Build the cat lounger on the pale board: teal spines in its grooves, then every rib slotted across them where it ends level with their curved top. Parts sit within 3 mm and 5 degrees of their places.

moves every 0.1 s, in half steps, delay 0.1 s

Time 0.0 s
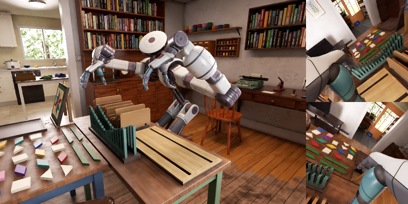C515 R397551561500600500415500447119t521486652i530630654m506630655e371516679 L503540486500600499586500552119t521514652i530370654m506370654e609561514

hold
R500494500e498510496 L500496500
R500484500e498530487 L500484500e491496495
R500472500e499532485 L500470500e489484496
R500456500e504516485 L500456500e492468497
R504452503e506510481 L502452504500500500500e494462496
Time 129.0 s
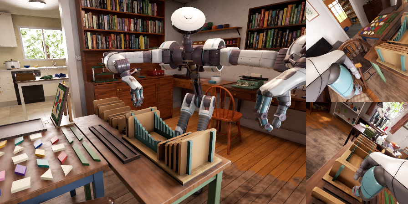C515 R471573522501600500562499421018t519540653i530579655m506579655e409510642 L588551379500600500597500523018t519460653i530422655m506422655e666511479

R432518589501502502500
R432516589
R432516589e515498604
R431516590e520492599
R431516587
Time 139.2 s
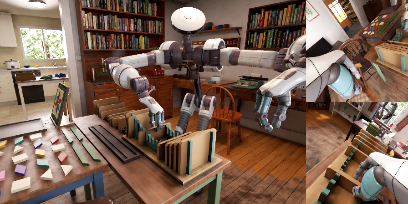C515 R502596481501600503563502422019t519540653i530579655m506579655e424521592 L588551379500600500597500523018t519460653i530422655m506422655e666511479

R494442505
R486430516e486458518
R473424536
R459428553
R449446568500502500500
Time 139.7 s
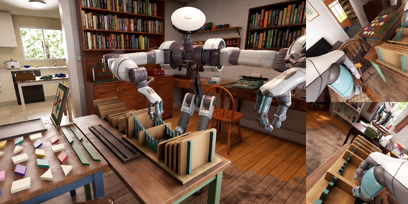C515 R499581485501600503563502422019t519540653i530579655m506579655e420513598 L588551379500600500597500523018t519460653i530422655m506422655e666511479

R441460576e463476592
R436480583500502500500e466484599
R434492584e471494604
R434502584500502500500e476498605
R436510583
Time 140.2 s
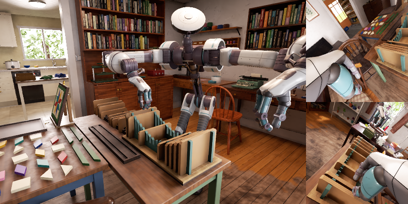C515 R484572505500600501561501421019t519540653i530579655m506579655e411508623 L588551379500600500597500523018t519460653i530422655m506422655e666511479

R439528579
R444544572500500500500
R457554557
R468552540e501514547
R482544522e501508524
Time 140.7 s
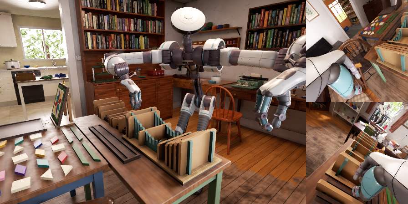C515 R469580525500600500561500420019t519540653i530579655m506579655e409513648 L588551379500600500597500523018t519460653i530422655m506422655e666511479

R491532509e500506509
R499518503
R500506500501500502500
R500500500
hold
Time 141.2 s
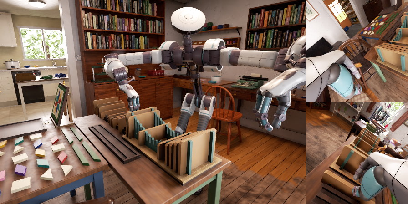C515 R466587528500600500561500420019t519540653i530579655m506579655e409514651 L588551379500600500597500523018t519460653i530422655m506422655e666511479

hold
R501510502
R504520503
R502526504
R501526502
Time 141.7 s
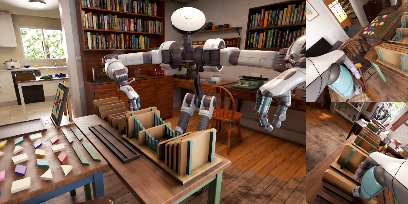C515 R466590528500600501561501420019t519540653i530579655m506579655e409515651 L588551379500600500597500523018t519460653i530422655m506422655e666511479

R500526500
R500522500
R500512500
hold
hold
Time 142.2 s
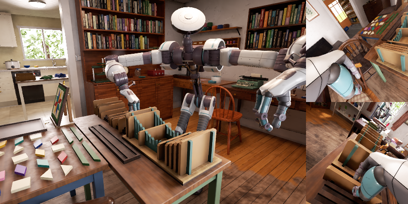C515 R466595529500600500560501420019t519540653i530579655m506579655e409518651 L588551379500600500597500523018t519460653i530422655m506422655e666511479

Rt501507500i499494500m500494500
Rt501508500
hold
Rt500506500i500497499m500497500
R500502500t501509499i501495498m500495499
Rt502513497i501493497m500493498
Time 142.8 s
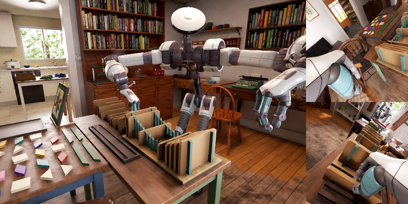C515 R466595529500600500560500420010t520545654i530575655m506575655e409518651 L588551379500600500597500523018t519460653i530422655m506422655e666511479

Rt502515496i500492497m501492497
Ri500491497m501491496
Rt501513496i499490497m501491495
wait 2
R500484500
R500466500
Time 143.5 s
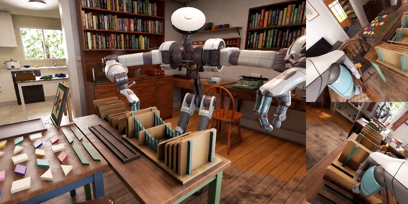C515 R466595529500600501561501420008t520545654i530573654m506573654e409518651 L588551379500600500597500523018t519460653i530422655m506422655e666511479

R500448500e498476505
R502436499e497472508
R501418497e497468508
R503404496499502498500e498464505
R509398487e498462492
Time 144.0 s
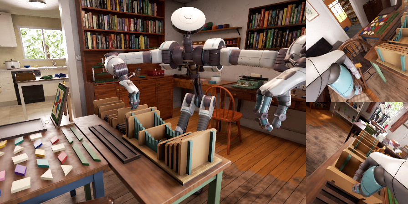C515 R467578528500600500560500420008t520545654i530573654m506573654e409512652 L588551379500600500597500523018t519460653i530422655m506422655e666511479

R519400475e499462471
R532410455e501464444
R545426438e502470423
R556450423e507474405
R562470418e512480398
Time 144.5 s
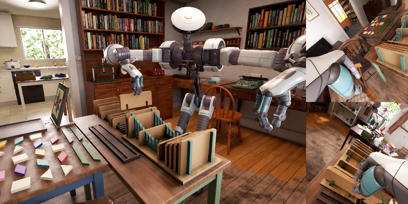C515 R475554518500600500560500420008t520545654i530573654m506573654e409502642 L588551379500600500597500523018t519460653i530422655m506422655e666511479

R565486415e518488395
R565500415e524494395
R564520417e526502403
R558538423e526512413
R548552439497500499500e523522433
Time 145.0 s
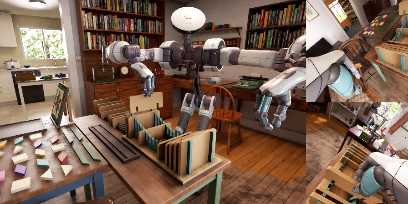C515 R492554495500600501560501420008t520545654i530573654m506573654e414499613 L588551379500600500597500523018t519460653i530422655m506422655e666511479

R533552455e517524454
R519548475
R506538490
R501518497
hold
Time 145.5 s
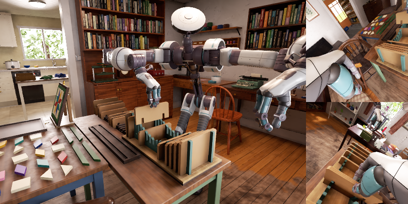C515 R498566486501600500560500420008t520545654i530573654m506573654e418504601 L588551379500600500597500523018t519460653i530422655m506422655e666511479

R501500502
hold
R500502500501500502500
R501504497509498505500
R503508496514498506500
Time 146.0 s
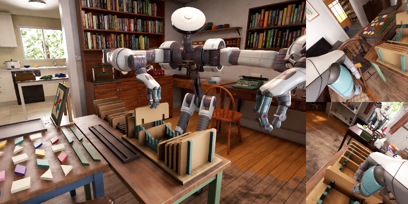C515 R498566486500600501560501420008t520544654i530573654m506573654e418505601 L588551379500600500597500523018t519460653i530422655m506422655e666511479

R504512498512498505500
R502514499
R500516500
R498520501
R500524500e500506500
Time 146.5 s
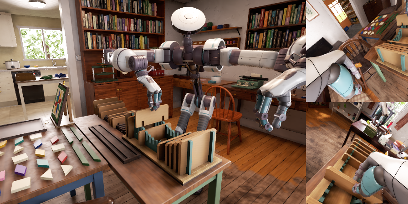C515 R498570486497600507561508421008t520545654i530573654m506573654e420505596 L588551379500600500597500523018t519460653i530422655m506422655e666511479

R500528500
R502538499
R500552500
R500554500
R500546500e503518496
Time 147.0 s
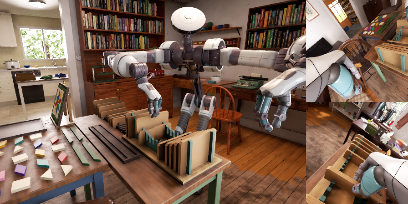C515 R499580486497600507561508421008t520544654i530573654m506573654e421509596 L588551379500600500597500523018t519460653i530422655m506422655e666511479

R500536500
R500528500
R500528500
R500526500
R500518500
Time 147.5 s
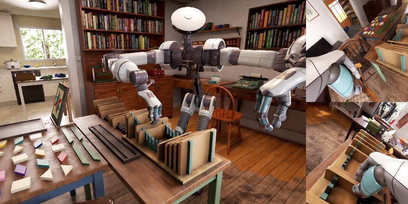C515 R499589486497600507561508421008t520544654i530573654m506573654e421514595 L588551379500600500597500523018t519460653i530422655m506422655e666511479

hold
hold
hold
Rt498488499i500508500m500508500
Rt499490499m500509499
Rt500491498
